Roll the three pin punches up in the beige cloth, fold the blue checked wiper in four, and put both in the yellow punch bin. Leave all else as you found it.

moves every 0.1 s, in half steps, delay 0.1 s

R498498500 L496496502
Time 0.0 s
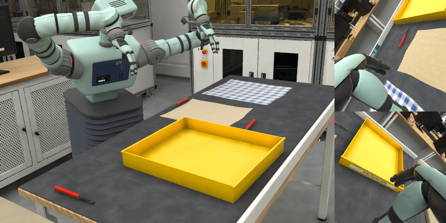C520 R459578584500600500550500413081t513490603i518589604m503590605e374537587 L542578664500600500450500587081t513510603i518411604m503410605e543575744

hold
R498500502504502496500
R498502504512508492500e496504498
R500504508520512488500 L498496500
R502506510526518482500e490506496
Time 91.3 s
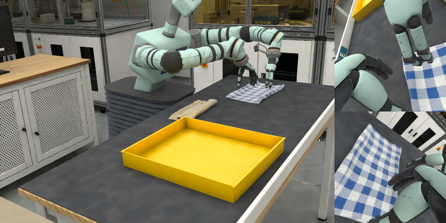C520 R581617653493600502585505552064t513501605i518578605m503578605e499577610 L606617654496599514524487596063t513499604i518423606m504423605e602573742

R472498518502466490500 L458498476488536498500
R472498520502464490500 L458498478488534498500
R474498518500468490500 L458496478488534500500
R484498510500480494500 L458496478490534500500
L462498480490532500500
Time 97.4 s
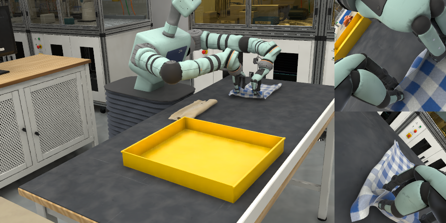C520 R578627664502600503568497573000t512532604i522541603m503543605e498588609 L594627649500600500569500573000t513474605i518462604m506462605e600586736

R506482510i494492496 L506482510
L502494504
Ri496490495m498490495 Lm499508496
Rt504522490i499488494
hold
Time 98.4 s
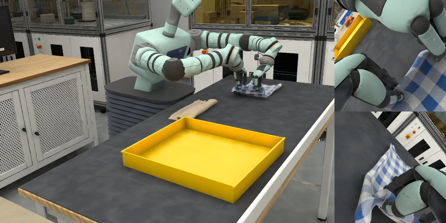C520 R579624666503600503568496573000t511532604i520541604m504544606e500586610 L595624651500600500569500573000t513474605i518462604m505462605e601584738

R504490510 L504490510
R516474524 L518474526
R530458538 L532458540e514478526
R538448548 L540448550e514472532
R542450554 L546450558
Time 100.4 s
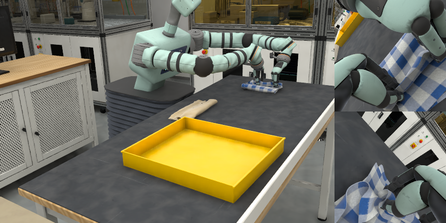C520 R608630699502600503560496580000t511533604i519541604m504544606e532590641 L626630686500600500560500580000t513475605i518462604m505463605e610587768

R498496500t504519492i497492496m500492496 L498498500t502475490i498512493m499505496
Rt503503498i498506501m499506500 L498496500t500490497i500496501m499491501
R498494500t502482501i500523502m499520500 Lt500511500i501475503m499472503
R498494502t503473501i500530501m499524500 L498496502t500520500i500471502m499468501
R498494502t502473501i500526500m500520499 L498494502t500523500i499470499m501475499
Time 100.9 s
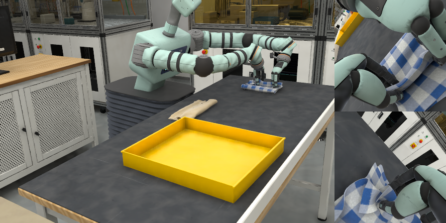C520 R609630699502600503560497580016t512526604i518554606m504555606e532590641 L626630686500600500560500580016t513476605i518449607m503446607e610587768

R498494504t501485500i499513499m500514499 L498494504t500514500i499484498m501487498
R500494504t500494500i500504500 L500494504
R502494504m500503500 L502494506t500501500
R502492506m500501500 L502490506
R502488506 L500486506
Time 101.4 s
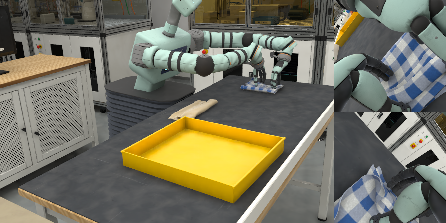C520 R610629700502600503560497580055t513505605i518573605m504573605e533590642 L627630687500600500560500580055t513495605i518427605m504427605e610587769

R500478506 L500480506
R498468504 L498470504
R488452494 L490450494
R474440480 L476438480
R448454460e468476446 L452454456
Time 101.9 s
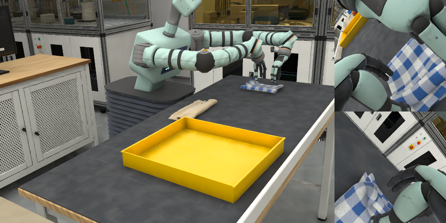C520 R609621700503600502560496580055t513505605i518573605m504573605e533586643 L627621687500600500560500580055t513494605i518427605m504427605e610583769

R426478444 L434480438
R426492442500498502500 L436492438500498500500
R440498452 L448496450
R466498476 L470498476
R486498494 L488496494
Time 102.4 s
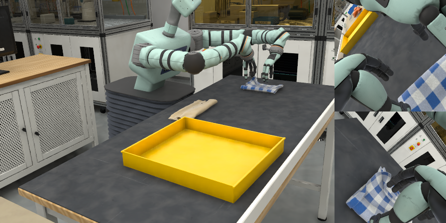C520 R593617687503600502560496580055t513505605i518573605m504573605e521583626 L612617673500600500560499580055t513494605i518427605m504427605e609581760

hold
hold
hold
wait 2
R498496498
hold
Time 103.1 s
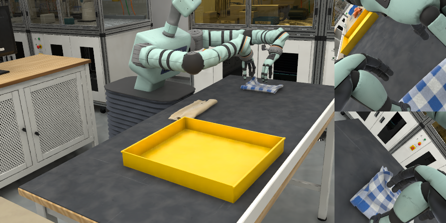C520 R592617687502600502559497580055t513505605i518573605m504573605e520583625 L612617673500600500560500580055t513494605i518427605m504427605e609581760

hold
hold
R506518512 L506516510e500506502
R512540522 L514538520
R512554522500502500500 L514554520500502500500
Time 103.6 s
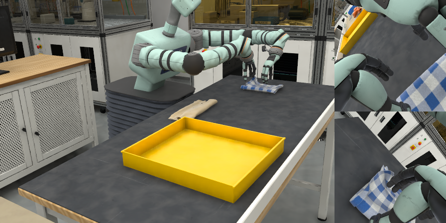C520 R594620688502600502559497580055t513505605i518573605m504573605e521584625 L613620674500600500559500580055t513494605i518427605m504427605e609581760

R510558516 L510558514
R504546508 L504546506
R498528502 L498528502
R496512500 L496510500i500501500
hold
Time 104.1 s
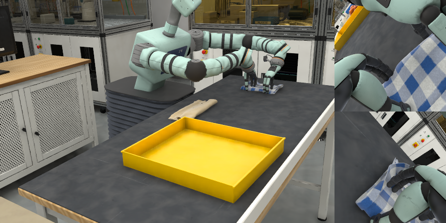C520 R596632691502600502560497580055t513505605i518573605m504573605e523592628 L615632676500600500560500580055t513495605i518426605m504427605e609588763

Rt500506500i500496500m500498500 L498500500
Rt501512500i500492500m500496500
R498500500500500500500t501515499i500489500m500494500
Rt501517497i499486498m500492499 Lt500497500i500504500m500504500
Rt501521495i499482497m500488498 L500500502t500496500i500505500m500505500
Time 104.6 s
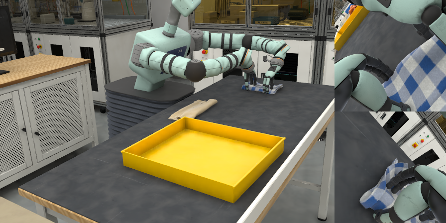C520 R596632691503600503560496580040t513516605i518568606m503569605e523592628 L615632676500600500560500580055t512495605i518427605m504427605e609588762

R498500500t501519494i499482496m500488498 Li500505500m500505500
R500498502t501515495i500485497m500489498 L500498504t500495500i500505500m500505500
Rt501511496i500488497m500491499 L500498504i500505500m500505500
R500498504t502509498i500490498m500493500 L500500504t500495500i500505500m500505500
Rt502510497m500494499 L500500502t500495500i500505500m500505500
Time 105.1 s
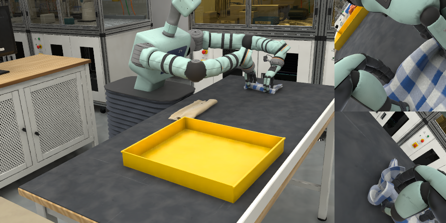C520 R596632691502600503560497580008t513533600i517552603m503555603e523592629 L616632677500600500560500580045t512492604i518434605m504434605e609588763

Rt502512496i500489497m500493499 L500500502i500505500m500505500
R500500502t502513495 L500500502t500495500i500505500m500505500
R500500504t503514495i500488496m500493498 L500500502t500495500i500505500m500506500
R498500504 L500500502t500495500i500505500m500506500
R498500504i499488496m501493498 L500500502t500495500i500505500m500506500
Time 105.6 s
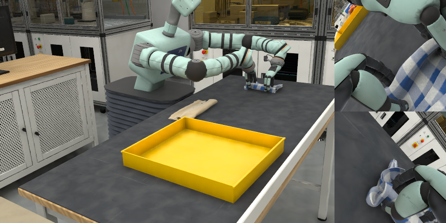C520 R597632692502600502560497580005t512533601i518550604m503551604e524592629 L616632678500600500560499580034t512489605i518442605m504442606e609588763

R500500504t503515494 L500500504t500494500i500505500m500506500
R500500504i499488496 Lt500494500i500505500m500506500
R500500504t503516493i500487495m500494498 L500500502t500494500i500506500m500506500
Rm500494498 L500500504t500493500i500506500m500506500
R500500504t503517493 L500500504t500493500i500507500m500507500
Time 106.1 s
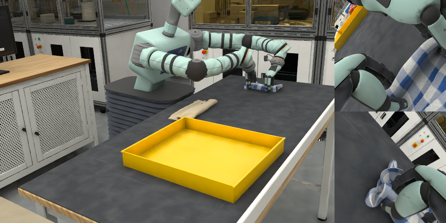C520 R597632693502600502560497580004t512532602i518548604m504549604e524592630 L617632678500600500560500580024t512485605i518448606m504450606e609588764

Rm500494498 L502500504t501492499i500507499m500507499
R500500504 Lt501492499i500508499m500507499
R498500504t503518493i498487495 Lt500492499i500507499m500507499
Rm500494497 Lt500498500i500506499
Li500506498m500504499
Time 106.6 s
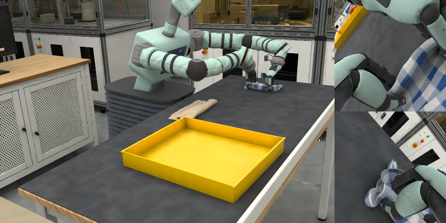C520 R597632693502600502560497580004t512532602i518548604m504549604e525592630 L617632679500600500560500580011t512480605i518456606m504459606e609588764

Rt503519492i500486494m500493497 Lt501490498i499506498m500503498
Lt502480495i499510496m500505497
Lt503472491i498515493m501508495
Lt502473490i498516492
Lt502473490i497516492m502510495
hold
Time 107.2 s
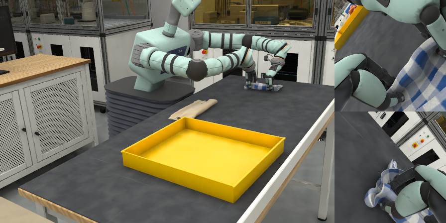C520 R597632693502600502560497580003t512532603i519548605m503549604e525592630 L617632679500600500560500580003t513476604i518460605m502460605e609588764

hold
Li498517491
hold
R498498502 L500498502
R498490504 L500488504
R500476506 L502474504
R502454508 L502454506i498517491
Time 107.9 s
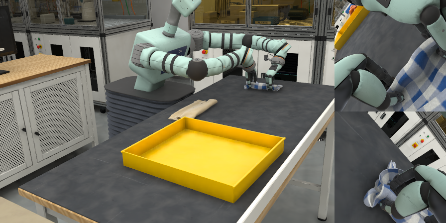C520 R598631693502600502560497580003t512532603i519548605m503549605e525591630 L617631679500600500560500580003t513476604i517460605m503460606e609588765

R502442508m501492497 L502442508
R502440508 L502440510
R502450508 L502450508
R500472504 L500472504
Rt503520492
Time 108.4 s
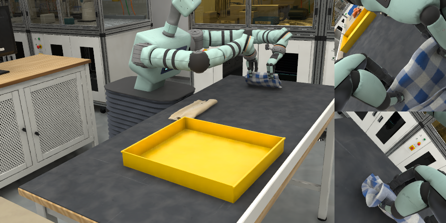C520 R599618696502600502560497580003t513532603i519548605m504549605e527584632 L619618681500600500560500580003t513476604i518460605m503460606e609582766

hold
Ri497486494
Rm500491496
Ri498485494
Rt503520491
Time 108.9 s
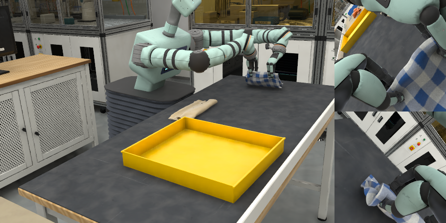C520 R599617695502600502560497580003t512533603i517549605m504549605e527583632 L619617681500600500560500580003t513476604i518460605m503460606e609581766

Ri499484493
hold
hold
hold
R496472500 L498472500
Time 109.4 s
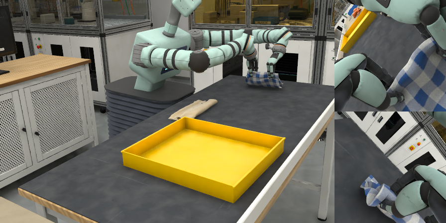C520 R599617695502600502560497580003t511532603i514548605m503548605e527583632 L619618681500600500560500580003t513476604i518460605m503460606e609581766

R496446500 L498446500e498470486
R496426500 L494424500
R492414500e500450506 L490414500
R480414498 L480414496
R466424496498502502500 L466424494500502500500
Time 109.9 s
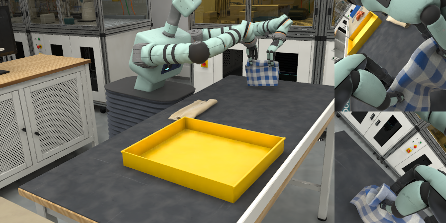C520 R598601695502600502560497580003t511532603i514548605m503548605e527574633 L618601681500600500560500580003t513476604i518460605m503460606e609573765

R456444494496502504500 L454444492
R454464494496502504500 L454464494500502500500
R470482496 L470482496
hold
hold
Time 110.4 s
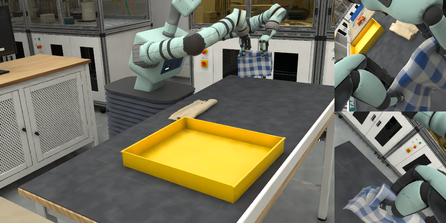C520 R589590694500600500561500579003t511532603i514548605m503548605e522565630 L609590679501600500561500579003t513476604i518460605m503460606e608567764

hold
hold
hold
B501495500
B502488500
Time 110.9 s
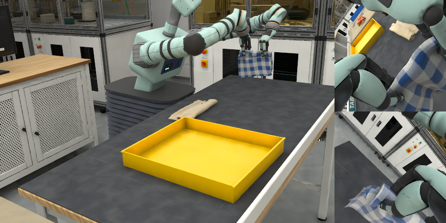C520 R589590694500600500561500579003t511532603i514548605m503548605e522565630 L609590679500600500562500579003t513476604i518460605m503460606e608567764

L494498496502500500500 B503481501
B504473500
B504466500
B505460500
B507454501
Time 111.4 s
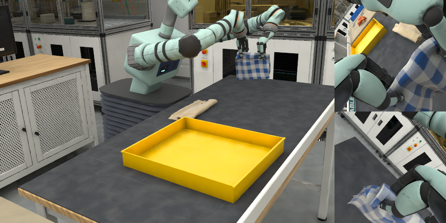C520 R583591681500600500561500579003t511532603i514548605m503548605e516565619 L602591667500600500561500579003t513476604i518460605m503460606e602567752

L498496498 B508448501
B508443500
B508439500
B509436501
B509433501
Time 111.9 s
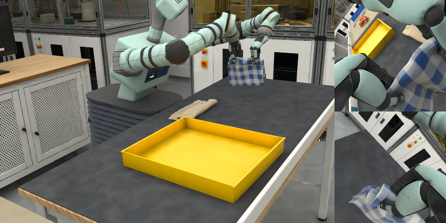C520 R569591654500600500561500579003t511532603i514548605m503548605e503565593 L588591639500600500561500579003t513476604i518460605m503460606e588567726

B509431500
B510430500
B510430500
B510430501
B510431501
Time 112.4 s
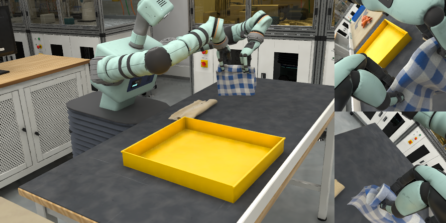C520 R551591620500600500561500579003t511532603i514548605m503548605e486565559 L571591605500600500561500579003t513476604i518460605m503460606e571567693

B509434500
B509437500
B509440501
B508444501
B507449500
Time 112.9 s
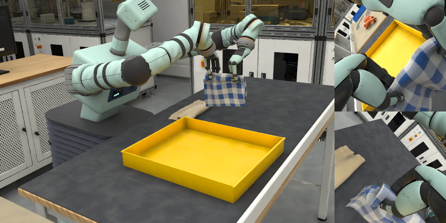C520 R535590589500600500561500579003t511532603i514548605m503548605e470565527 L555590574500600500561500579003t513476604i518460605m503460606e554567661

B506455500
B505461501
B504468500
B504475500
B503482500
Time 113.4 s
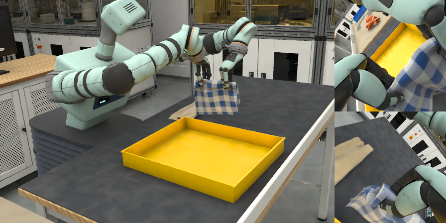C520 R525590569500600500561500579003t511532603i514548605m503548605e459565506 L544590554500600501561499579003t513476604i518460605m503460606e543567640

B501489500
hold
hold
hold
hold
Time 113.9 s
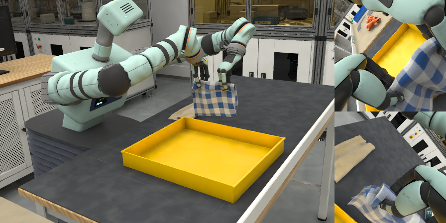C520 R523590566500600500561500579003t511532603i514548605m503548605e456565501 L543590551500600500561500579003t513476604i518460605m503460606e541567635

hold
hold
hold
hold
hold
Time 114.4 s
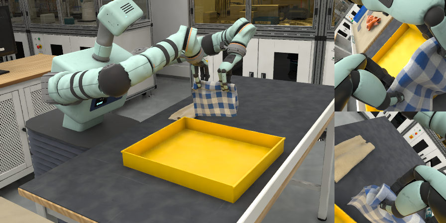C520 R523590566500600500561500579003t511532603i514548605m503548605e457565501 L543590551500600500561500579003t513476604i518460605m503460606e541567635

hold
hold
hold
hold
hold
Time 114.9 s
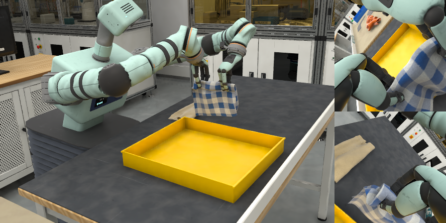C520 R523590566500600500561500579003t511532603i514548605m503548605e457565501 L543591551500600500561500579003t513476604i518460605m503460606e541567636

R480512480 L480510480
R464526458 L464526458
R454534442 L452536442
R448540438 L448540438
R448546438 L448546440
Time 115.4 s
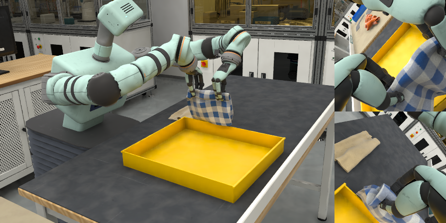C520 R516597557501600500561499579003t511532603i514548605m503548605e450569493 L536597542500600501561499579003t513476604i518460605m503460606e540569630

R452550442 L450550442
R454554444 L452554444
R456556446 L454556446e482528448
R458554448 L458552450
R460548452 L460546454
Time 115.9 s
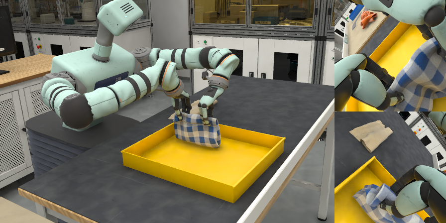C520 R504612541501600500561499579003t511532603i514548605m503548605e433579481 L523612526500600501561499579003t513476604i518460605m503460606e537576616

R462544456 L462544456
R466540458 L464540458
R468536462 L466536462
R470534464 L470532466
R470530466 L472530468
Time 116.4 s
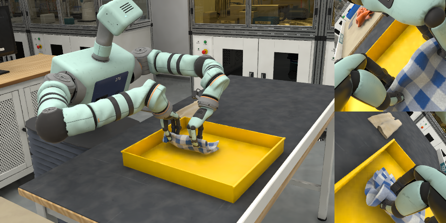C520 R494624528500600500561499579003t511532603i514548605m503548605e418586476 L513625513500600501561499579003t513476604i518460605m503460606e531583604

R474526470 L474526470
R484516482 L484514484
L494502498
L498496504498500500500
L500496504
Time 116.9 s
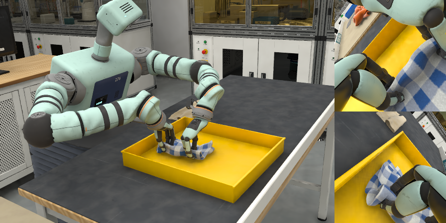C520 R490630523500600500561500579003t511532603i514548605m503548605e410588474 L509630508500600501561500579003t513476604i518460605m503460606e527586598

hold
hold
hold
R500496504
hold
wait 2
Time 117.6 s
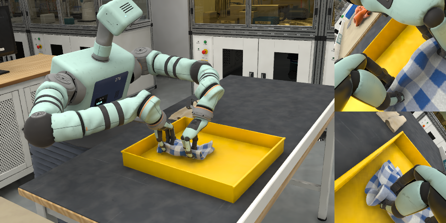C520 R490630523500600500561500579003t511532603i514548605m503548605e411588474 L509630508500600500561500579003t513476604i518460605m503460606e527586598

Rt504517493i503487495m500495497 L498496502t502477492i498512494m501506496
R498496502t502497501i503503501m500510501 Lt500496500i500491502m500487502
R496494500t502474502i503525501m500526501 L498494500t500518501i500472503m500468502
R496494498t501466501i501529501m500529501 L496494498t500527500i500466501m499462500
R494494496t501468500i501528499 L494494496t500528499i499471498m502472497
R492494494t500483498i500514498m500512498 L492494494t500515499i499481497m501485497
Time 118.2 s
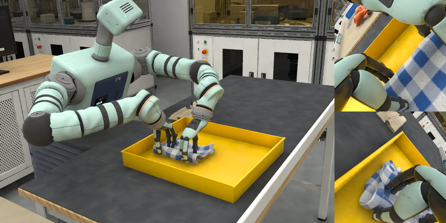C520 R489629522500600500561500579052t513508606i517572607m503573607e410588474 L509629507500600500561500579050t513493605i518432608m502428608e526586597

R490494490t500495499i500505499m500505499 L488494492i499491498
R488494486 L486492488t500501500
R486492486 L486490486i500499500
R486488486 L484488486
R488480486 L486480488
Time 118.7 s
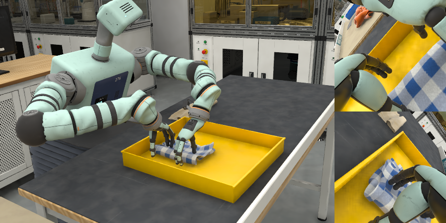C520 R486628518500600500561500579070t513498605i518581605m503580605e406586474 L506628503500600500561500579071t513503605i517419605m503419605e523586593

R490474490 L490468492
R494482496 L496444500500498500500e494468494
R498486500 L504428514500494500500e508456508
R500462504500502500500 L522438546498482500500
R506436510500506500500e512468502 L538462576500472500500
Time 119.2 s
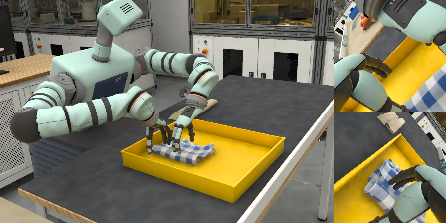C520 R485623516500600500561500579070t513498605i518581605m503581605e403584474 L505616503500600500558500582071t513503605i517419605m503419605e522578592

R520440526498518500500 L546482592500466500500
R532460538500528500500 L548492596500464500500
R536480542500534500500 L548498594502464502500
R538492542500536500500 L546500592502462502500
R538496544500536500500 L546500594502462500500
